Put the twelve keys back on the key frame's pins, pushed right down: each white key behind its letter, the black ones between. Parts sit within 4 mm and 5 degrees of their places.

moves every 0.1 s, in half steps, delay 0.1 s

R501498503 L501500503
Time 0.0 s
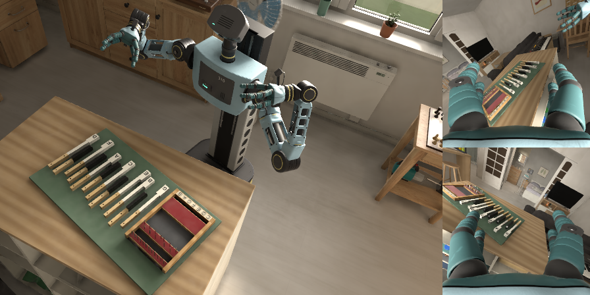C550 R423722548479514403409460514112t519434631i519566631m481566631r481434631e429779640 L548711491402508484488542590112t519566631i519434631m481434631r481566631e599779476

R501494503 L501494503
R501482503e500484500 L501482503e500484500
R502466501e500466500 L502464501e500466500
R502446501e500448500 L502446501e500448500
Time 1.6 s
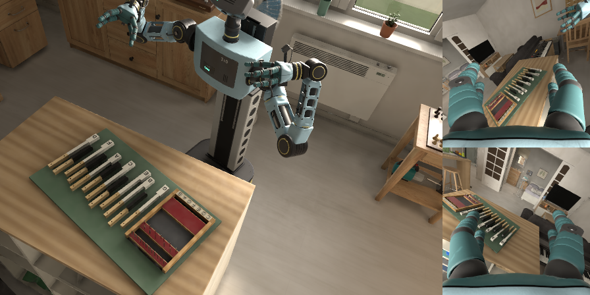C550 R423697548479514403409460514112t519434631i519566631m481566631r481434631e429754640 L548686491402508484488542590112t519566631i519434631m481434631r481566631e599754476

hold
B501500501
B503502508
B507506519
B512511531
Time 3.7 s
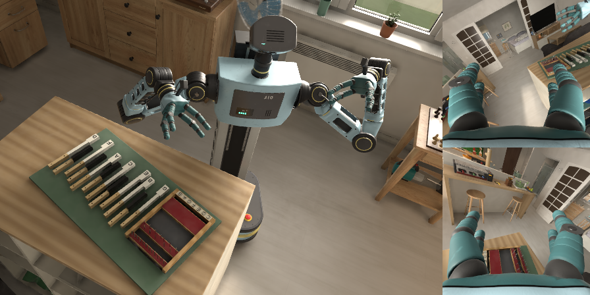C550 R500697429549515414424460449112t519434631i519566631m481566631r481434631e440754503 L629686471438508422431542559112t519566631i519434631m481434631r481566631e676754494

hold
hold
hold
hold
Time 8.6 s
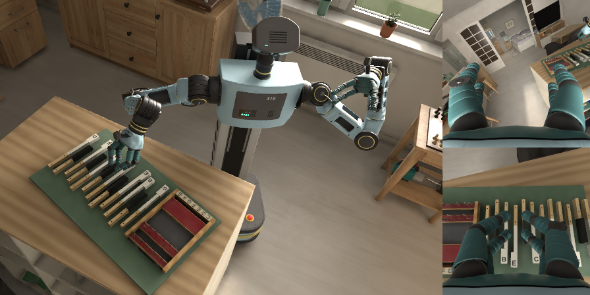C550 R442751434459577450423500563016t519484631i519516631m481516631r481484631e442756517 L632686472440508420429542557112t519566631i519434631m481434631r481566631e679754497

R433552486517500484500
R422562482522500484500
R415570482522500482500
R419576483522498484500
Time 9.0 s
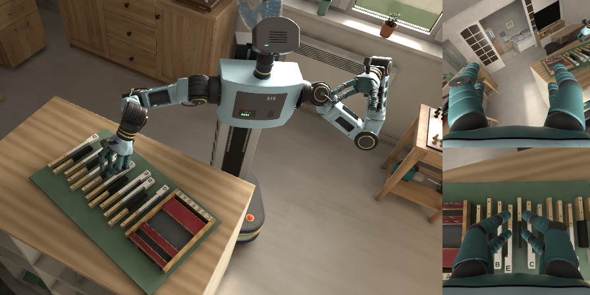C550 R432758432465584457423500563016t519484631i519516631m481516631r481484631e442756517 L632686472440508420429542557112t519566631i519434631m481434631r481566631e679754497

R425582485519500485500
R441578488516500488500
R452570491512500489500
R468554494509500492500
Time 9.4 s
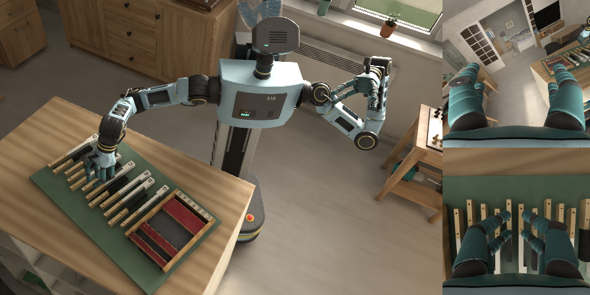C550 R421771429474591468422500563016t519484631i519516631m481516631r481484631e441754515 L632686472440508420429542557112t519566631i519434631m481434631r481566631e679754497

R478540497506500495500 L501500503
R488526498
R494518500
R499510502500500500500
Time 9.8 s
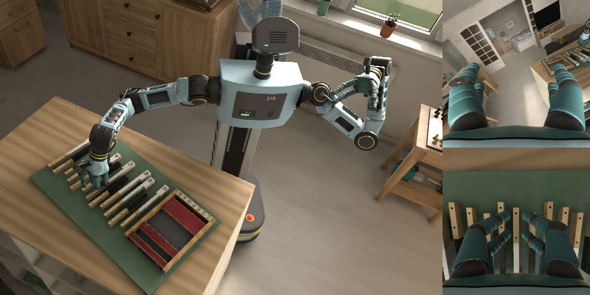C550 R416779428477593472422500563016t519484631i519516631m481516631r481484631e441753515 L632686471440508420429542557112t519566631i519434631m481434631r481566631e679754497

hold
hold
hold
hold
R499510502
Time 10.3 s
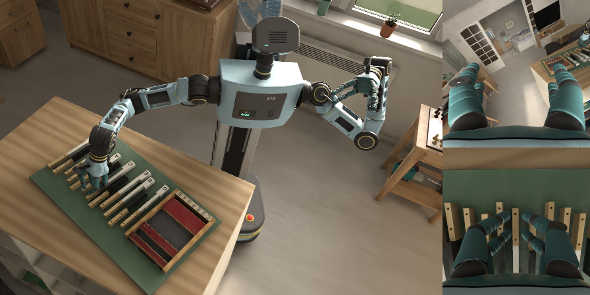C550 R416780428477593472422500563016t519484631i519516631m481516631r481484631e441753515 L632686471440508420429542557112t519566631i519434631m481434631r481566631e679754497

R499522502
R499530502
R499530502
R499528502
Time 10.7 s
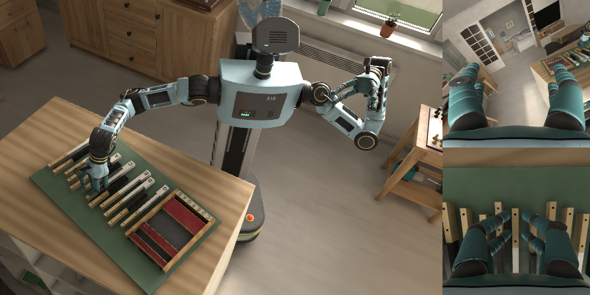C550 R416782428477593472422500563016t519484631i519516631m481516631r481484631e441754515 L632686471440508420429542557112t519566631i519434631m481434631r481566631e679754497

R501524504
hold
hold
hold
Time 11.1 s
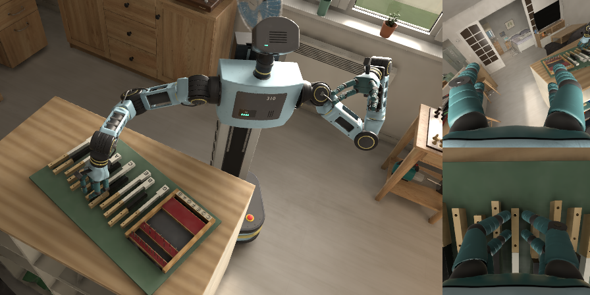C550 R416787428477593472422500563016t519484631i519516631m481516631r481484631e442755516 L632686471440508420429542557112t519566631i519434631m481434631r481566631e679754497

R499500502
hold
hold
hold
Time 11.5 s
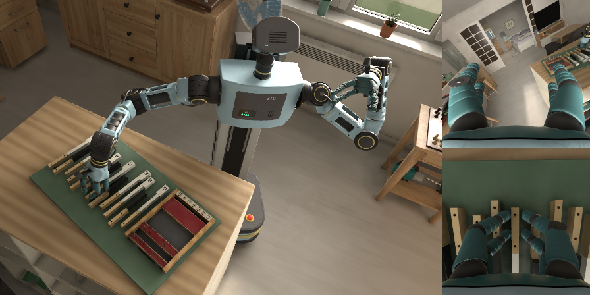C550 R416788428477593472422500563016t519484631i519516631m481516631r481484631e442756516 L632686471440508420429542557112t519566631i519434631m481434631r481566631e679754497

hold
Rt500505500i500494500m500494500r500506500
R501500503
Rt500505500i500494500m500494500r500506500
Rt500505500i500494500m500499500r500501500
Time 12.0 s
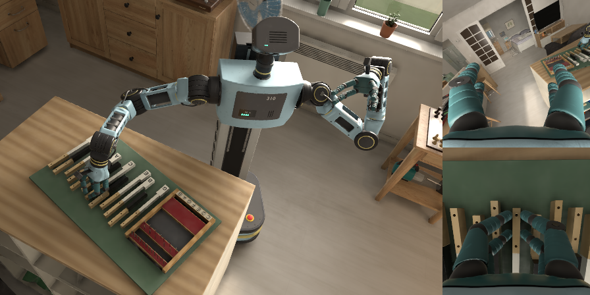C550 R416788428477593472422500563009t519488631i519513631m481513632r481486632e442756516 L632686471440508420429542557112t519566631i519434631m481434631r481566631e679754497

Rt500505500i500494500r500500499
Rt500505500i500494500
Rt500502499i500495498m500492497r500508497
Rt500510494i500484491m500479490r500521491
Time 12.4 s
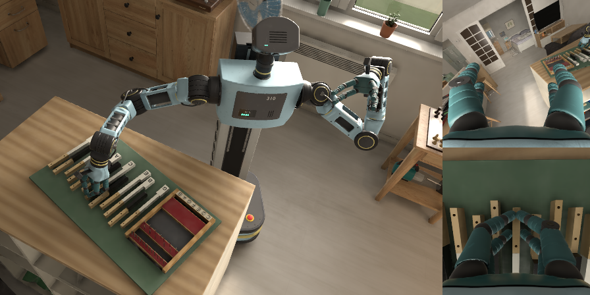C550 R416788428477593472422500563000t519493631i519507632m481514632r481486632e442756516 L632686471440508420429542557112t519566631i519434631m481434631r481566631e679754497

Rt500517489i500473482m500469482r500532483
Rt500520487i500470478m500465478r500535478
Rt500515492i500477485m500473485r500528485
R500498500t500514492i500478486m500475486r500525486
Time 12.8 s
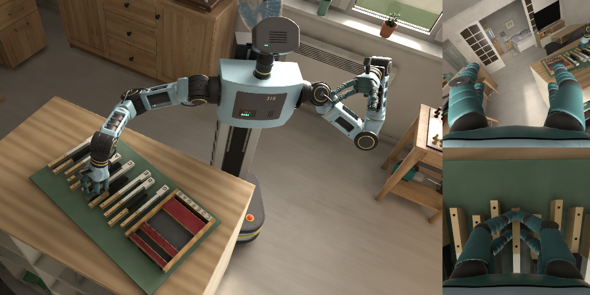C550 R416788428477593472422500563000t519493630i519506631m481511631r481488631e442756516 L632686471440508420429542557112t519566631i519434631m481434631r481566631e679754497

R500490500
R500478500
R501452503
R504428501
